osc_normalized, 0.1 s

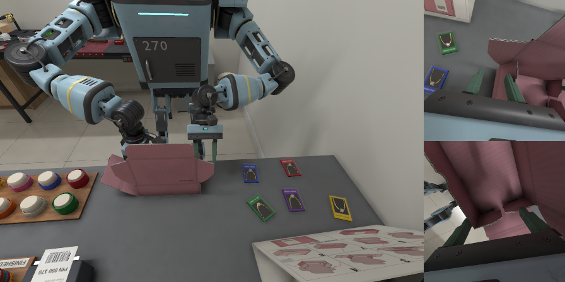R 482 -102 827, 7 -1 -100, 98 -19 7, 104. L 529 122 883, 62 -2 -78, -4 -100 0, 46. Base. Camera 941 86 1374, -71 9 -69, 10 99 3

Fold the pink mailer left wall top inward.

[0.000, 0.000, 0.000, 0.000, 0.000, 0.000, -0.87, 0.000, -0.024, -0.037, 0.001, 0.000, 0.004, -0.09, 0.000, 0.000, 0.000]
